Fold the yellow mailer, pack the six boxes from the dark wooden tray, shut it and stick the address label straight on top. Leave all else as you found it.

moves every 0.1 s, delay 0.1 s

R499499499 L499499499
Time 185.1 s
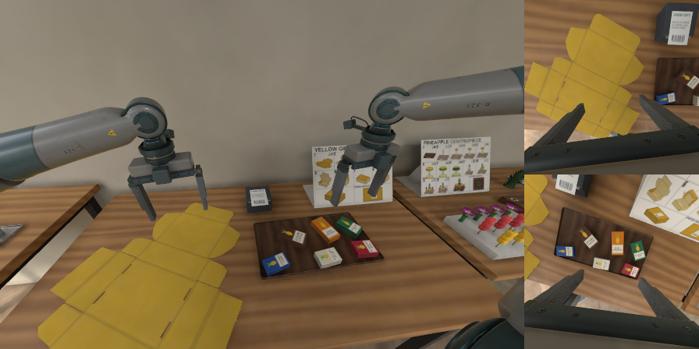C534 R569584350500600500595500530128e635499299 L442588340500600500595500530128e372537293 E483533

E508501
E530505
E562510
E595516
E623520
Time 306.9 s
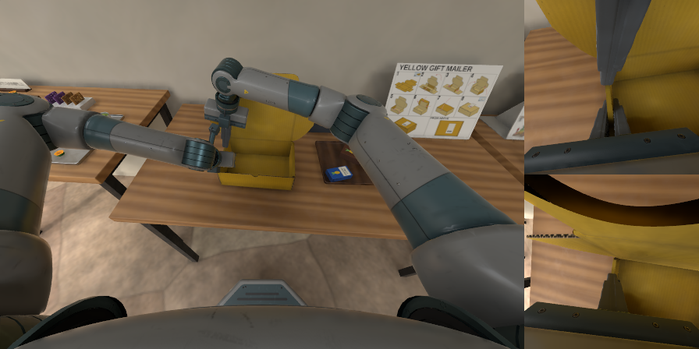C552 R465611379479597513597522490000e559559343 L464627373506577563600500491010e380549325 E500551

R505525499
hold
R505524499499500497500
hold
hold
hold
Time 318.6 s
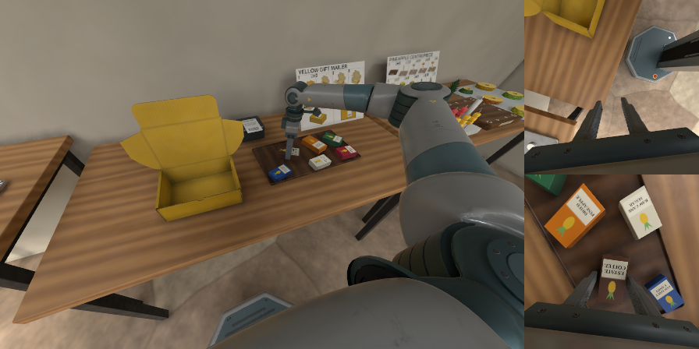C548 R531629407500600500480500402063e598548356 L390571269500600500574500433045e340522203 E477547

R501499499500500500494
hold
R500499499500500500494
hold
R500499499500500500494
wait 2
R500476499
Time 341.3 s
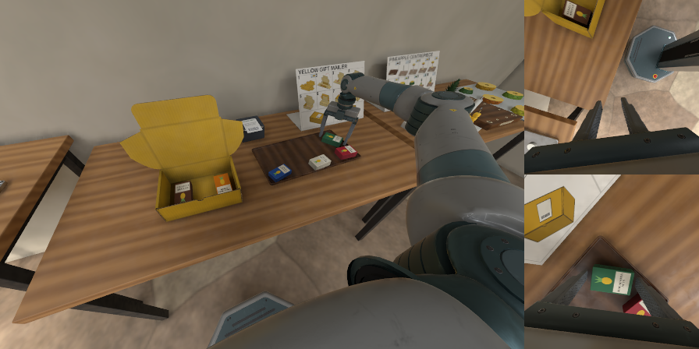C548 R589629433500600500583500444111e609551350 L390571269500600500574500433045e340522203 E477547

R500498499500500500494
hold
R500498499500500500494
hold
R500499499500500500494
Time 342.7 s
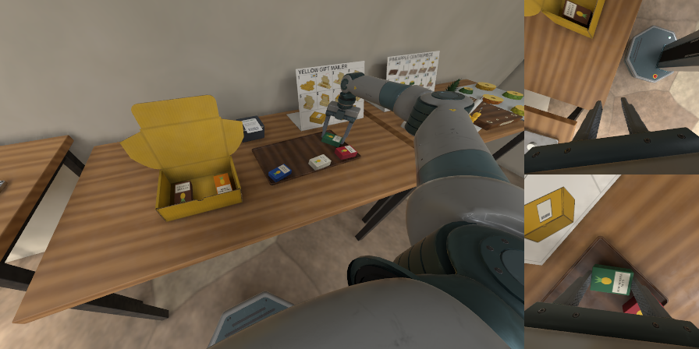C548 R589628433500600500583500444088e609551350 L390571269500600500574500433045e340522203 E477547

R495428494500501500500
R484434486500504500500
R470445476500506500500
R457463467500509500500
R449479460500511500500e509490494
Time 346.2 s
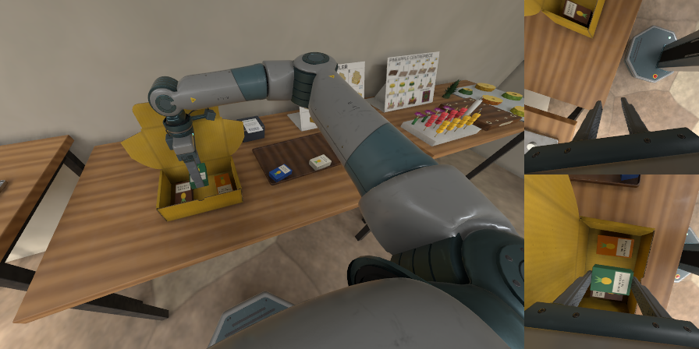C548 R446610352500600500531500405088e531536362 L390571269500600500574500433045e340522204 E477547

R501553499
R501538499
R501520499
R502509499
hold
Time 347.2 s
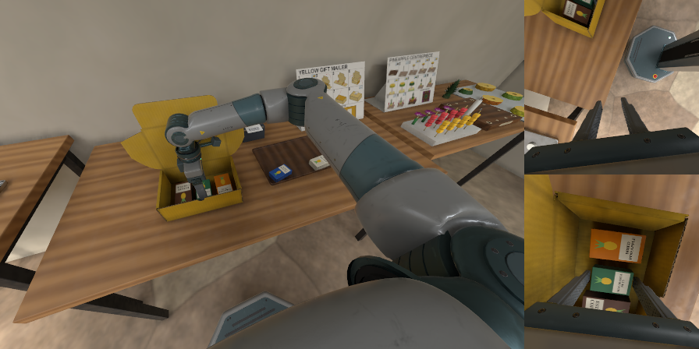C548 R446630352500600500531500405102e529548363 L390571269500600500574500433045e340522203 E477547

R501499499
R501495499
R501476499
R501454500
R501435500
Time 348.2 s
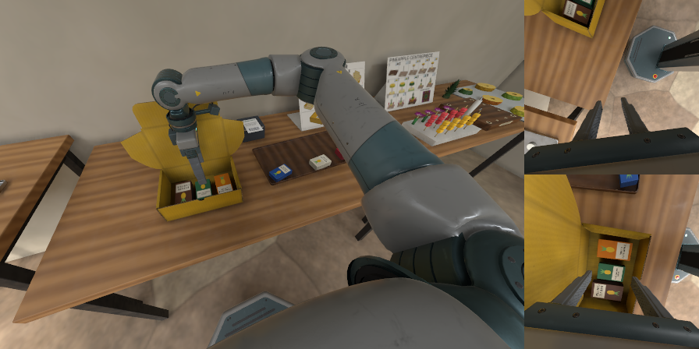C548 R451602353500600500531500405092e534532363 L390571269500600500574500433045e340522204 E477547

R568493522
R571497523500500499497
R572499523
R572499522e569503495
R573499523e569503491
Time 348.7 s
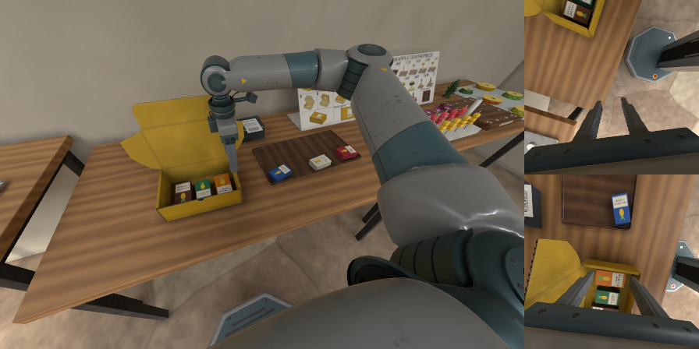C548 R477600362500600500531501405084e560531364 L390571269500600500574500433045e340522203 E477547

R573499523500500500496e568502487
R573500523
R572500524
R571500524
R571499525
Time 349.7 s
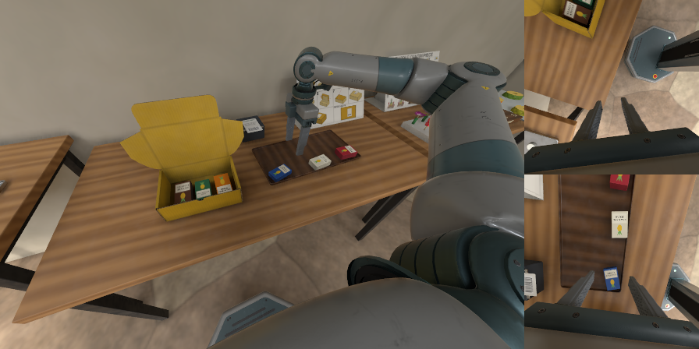C548 R536600383499600500531500405080e613537347 L390571269500600500574500433045e340522203 E477547

R570499527
R570499527
R571499527
R570499527
R570500527
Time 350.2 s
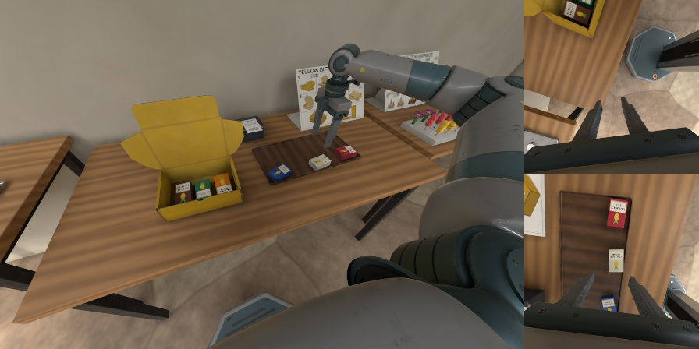C548 R561600394499600500531500405080e624539339 L390571269500600500574500433045e340522203 E477547

R570500526e516502485
R570501526e514502486
R568507526e510502490
R563517524
R546536517
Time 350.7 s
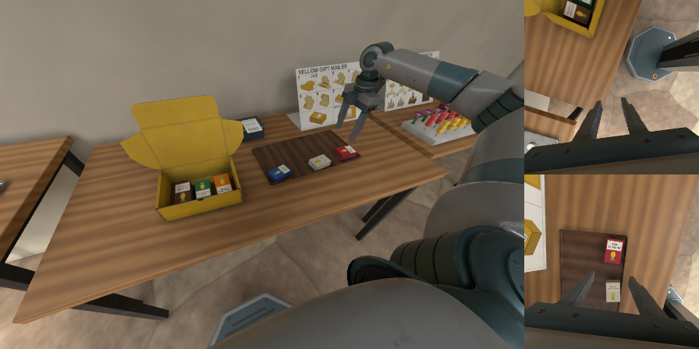C548 R588601404499600499531500405080e631541332 L390571269500600500574500433045e339522203 E477547

R528549510
R513543504
hold
hold
hold
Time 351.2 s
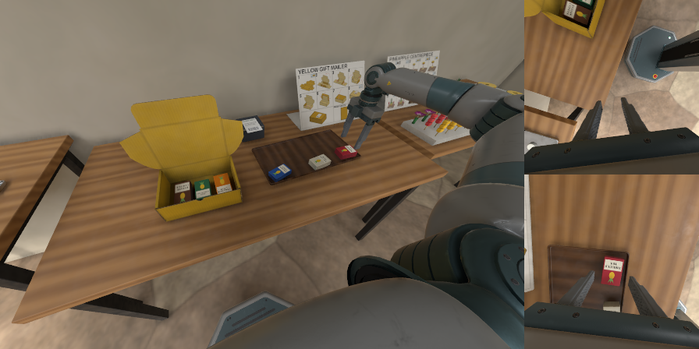C548 R597615408500600500531500405080e633545331 L390571269500600500574500433045e339522203 E477547

hold
hold
R501514499
R502528499
R503538499
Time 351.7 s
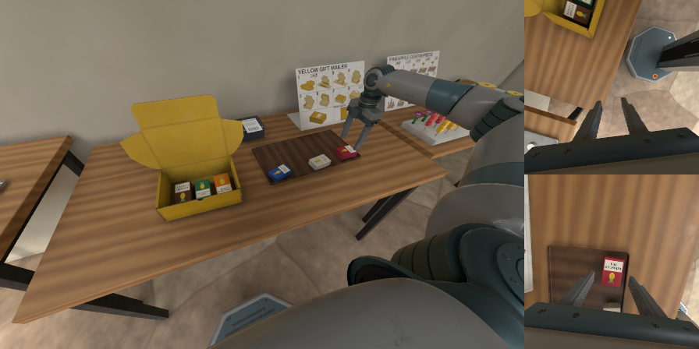C548 R598617408500600500531500405080e633545331 L390571269500600500574500433045e340522203 E477547

R502537499
R501527499
hold
hold
hold
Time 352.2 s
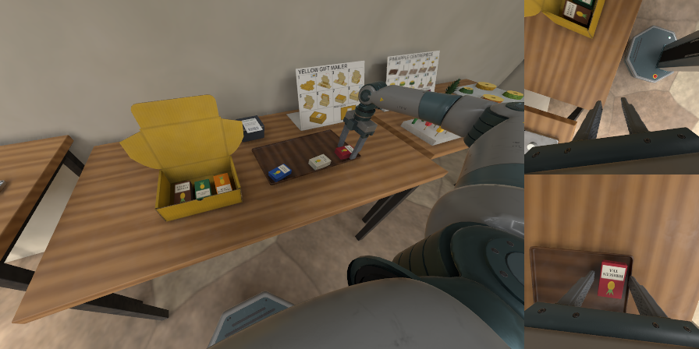C548 R598629408500600500531500405080e632549331 L390571269500600500574500433045e339522203 E477547

hold
R500499499500500500494
hold
R500499499500500500494
hold
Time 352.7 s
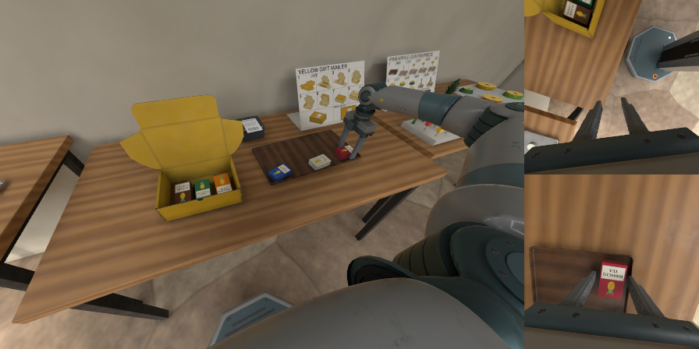C548 R598629408500600500531500405068e632549331 L390571269500600500574500433045e339522203 E477547

R500499499500500500494
hold
R500498499500500500494
hold
R499498499500500500494
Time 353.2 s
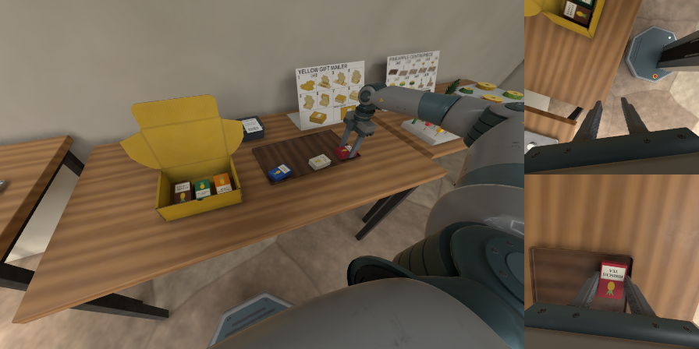C548 R598629408500600500531500405056e632549331 L390571269500600500574500433045e339522203 E477547

hold
R500499499500500500494
R500499499
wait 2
R500475499
R499451499e501486498
R497431498501499500500e500480500
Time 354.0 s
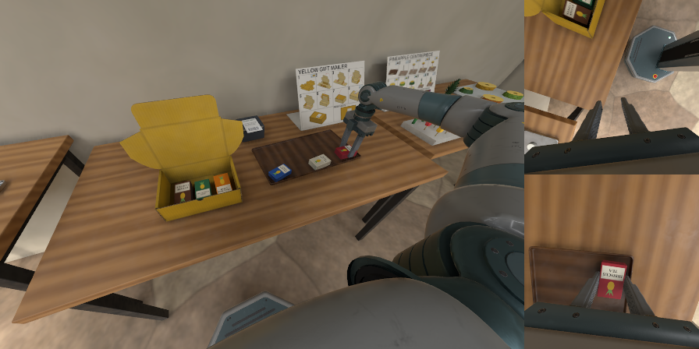C548 R598628408500600500531500405053e632549331 L390571269500600500574500433045e339522203 E477547

R492427496500497500500
R478435490500491500500
R462447484500484500500
R447465477499477500500
R437480473499473500500
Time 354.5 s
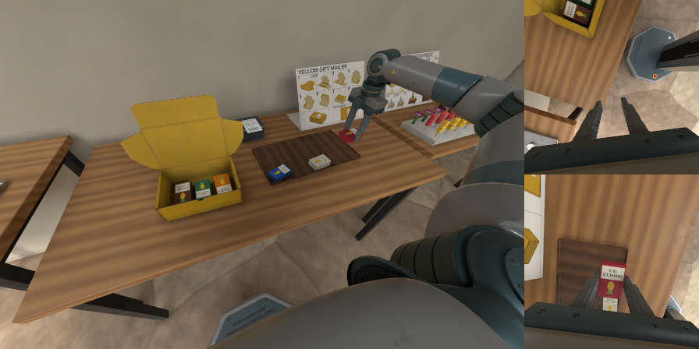C548 R591602405500600501541501409053e632541331 L390571269500600500574500433045e339522203 E477547

R432491471499471500500
R429496471500470500500e481493518
R429499470500469500500
R429499470500469500500
R429499470499469501500
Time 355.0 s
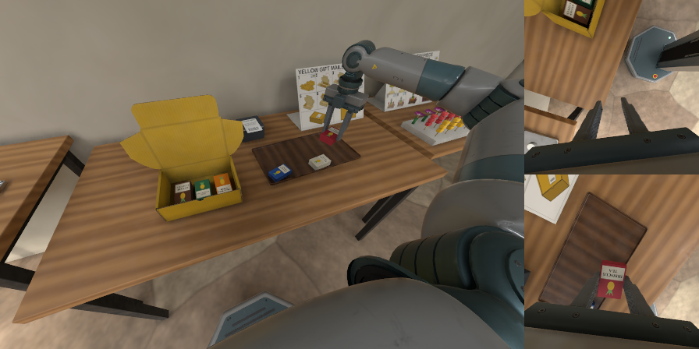C548 R564598395501600501574500433053e625539338 L390571269500600500574500433045e340522203 E477547

R429499470499469501500
R429499470499469501500e464494527
R429499470500470501500e459493528
R429499470500471500500e453491529
R429499470500471500500e449493529
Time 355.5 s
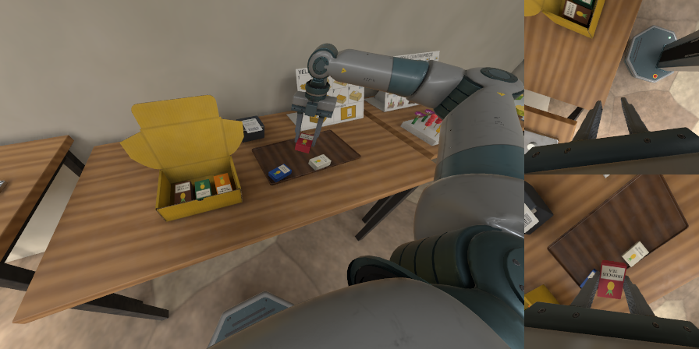C548 R536599383500600500595500469053e611537349 L390571269500600500574500433045e340522203 E477547

R429499471500473500500e446493528
R429499471499476501500e444494526
R428499472499480501500e439496525
R428499473500483501500e437494522
R428499474500487501500
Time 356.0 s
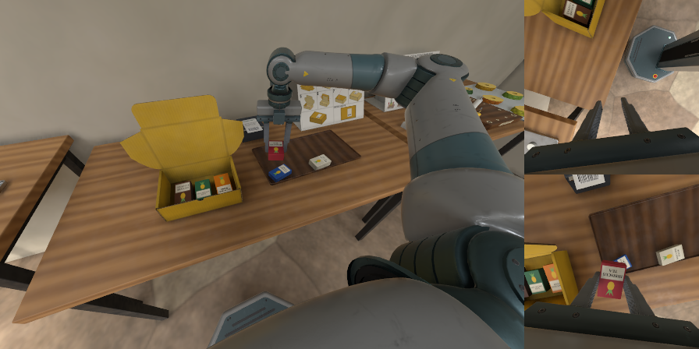C548 R510598373500600500600500500053e593534357 L390571269500600500574500433045e340522203 E477547

R428499475500489501500
R428499475500492501500
R428499475500493501500
R428499475500493501500
R428499475500494501500e427498502
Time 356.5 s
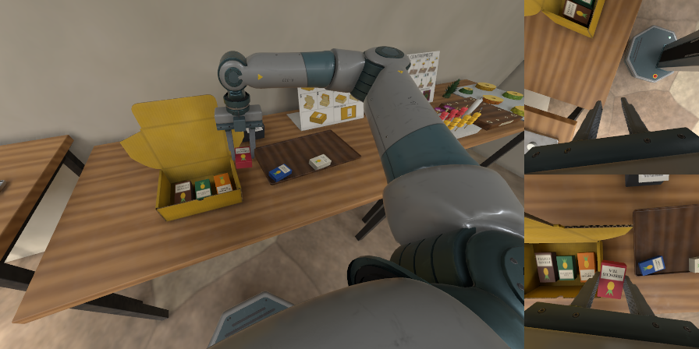C548 R478598363500600500599500516053e560532364 L390571269500600500574500433045e340522203 E477547

R428499476500494501500e424495497
R428499476501494501500e424496493
R428499476501494501500
R429500476501494501500
R431503476500494501500
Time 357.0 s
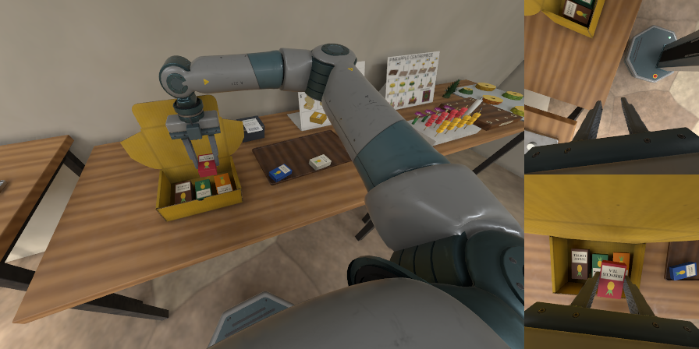C548 R449598354500600500597500525053e531531362 L390571269500600500574500433045e340522203 E477547

R436508478500494501500
R453521484
R472534490
R488550496
R497558498
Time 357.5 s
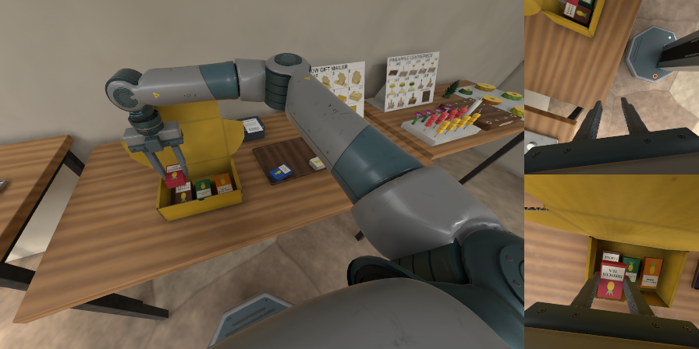C548 R430604347501600500595500530053e514535357 L390571269500600500574500433045e341522204 E477547

R500551500
R501538500
R501521499
hold
hold
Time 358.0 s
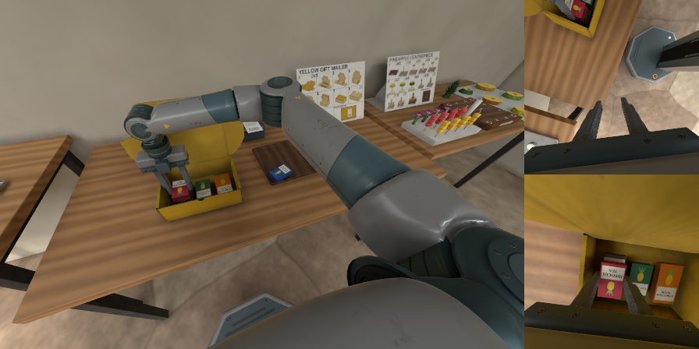C548 R428622347500600500595500531053e512546357 L390571269500600500574500433045e340522203 E477547

hold
hold
R502501500500500500514
R501501500500500500507
hold
hold
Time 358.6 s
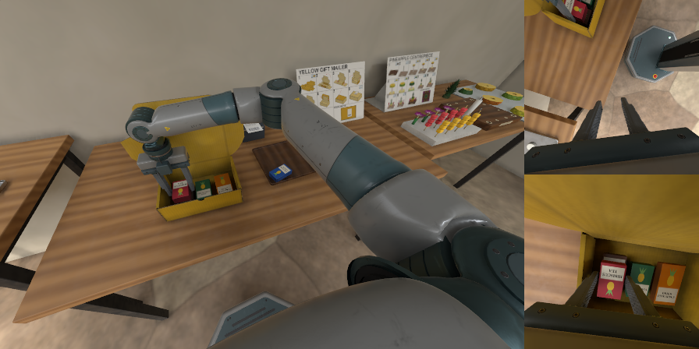C548 R428623347500600500595500531060e512547357 L390571269500600500574500433045e340522204 E477547

R501485499
R502463499
R505442500
R510432502500501500500
R524440506500502500503e520463504
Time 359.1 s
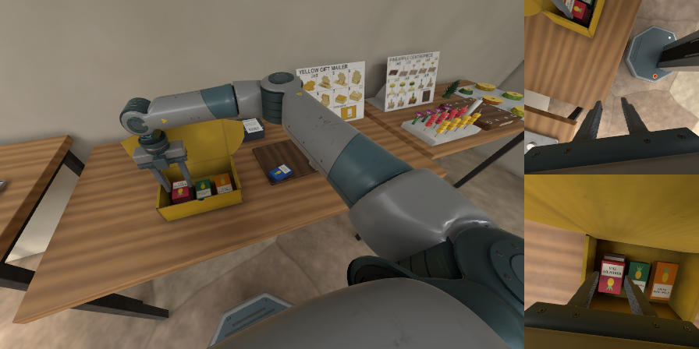C548 R428615347500600500595500531060e513542357 L390571269500600500574500433045e340522203 E477547

R543461512500505500500
R560480518500507500504
R570492521500508500500
R573497523500508500500
R574499523499508499500
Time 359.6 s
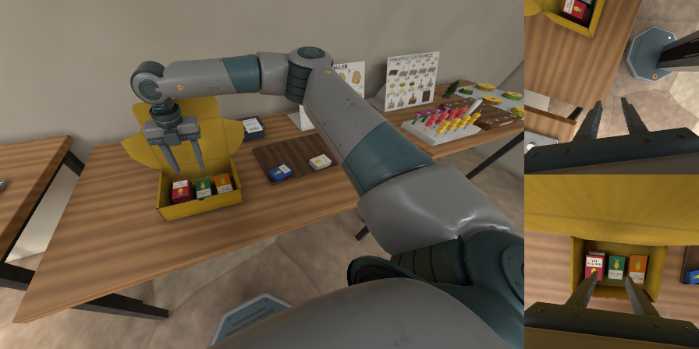C548 R444599352499600501597501524064e530532362 L390571269500600500574500433045e340522204 E477547

R574499522499508499504
R575500522499508499500e572501503
R575500522500508499500
R576500522500508499500
R575499522500509500504
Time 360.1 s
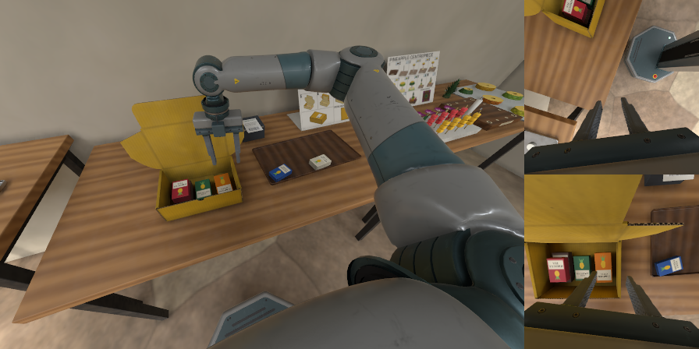C548 R476599362500600500599500512068e564532364 L390571269500600500574500433045e340522203 E477547

R575499523500510500500
R575499523500512500500e568504484
R575499523500515499500e566504481
R573499522499519499500e561504479
R572499522499525499500e558506477
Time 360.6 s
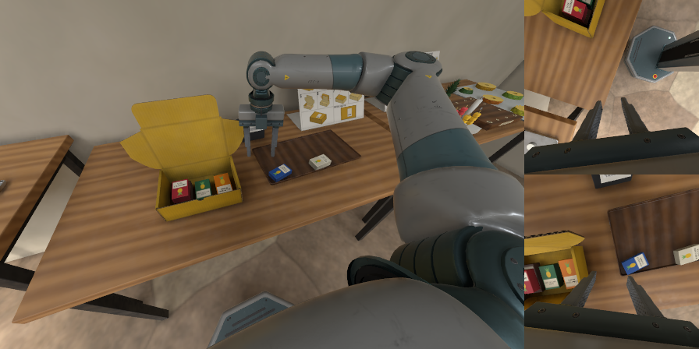C548 R502599371499600500600501499072e587534359 L390571269500600500574500433045e340522203 E477547

R570500522500530499500e553506476
R568500522500533499500e549505475
R566500521500535500500e546506474
R564499521500536500500e542505474
R563499521500536500500e539505474
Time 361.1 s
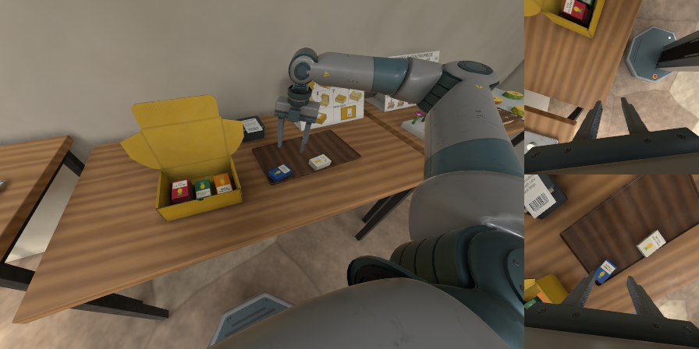C548 R530600380500600500592500460072e609536350 L390571269500600500574500433045e340522203 E477547

R563499521500536499500
R563504521500536499500
R563512520500535499500
R553527517500529499500
R536546511501520499500
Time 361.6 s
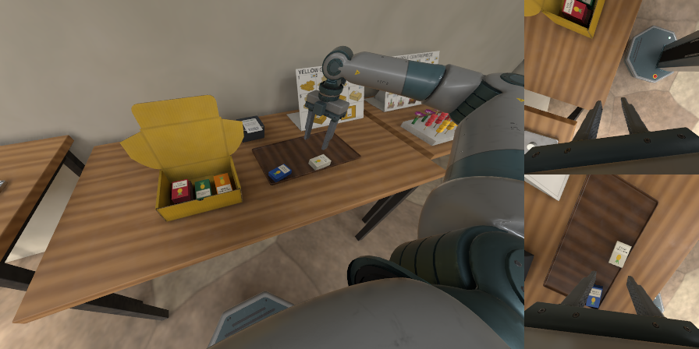C548 R557602389499600499558500418072e626540338 L390571269500600500574500433045e340522203 E477547

R520549505501511500500
R508535502
R503517500
hold
hold
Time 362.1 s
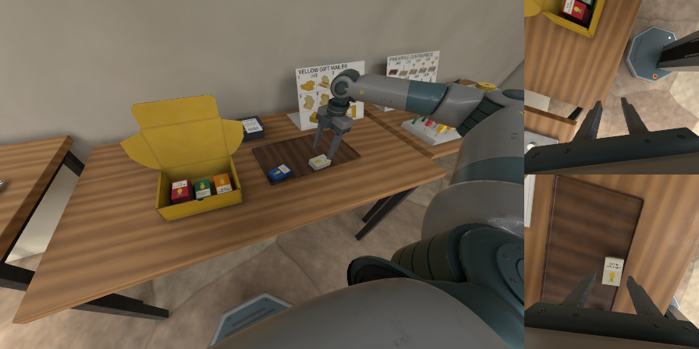C548 R564616392499600500546500411072e628545336 L390571269500600500574500433045e340522203 E477547

hold
hold
R500513498500500500503
R499527497500501500500e497506503
R499538497e496507503
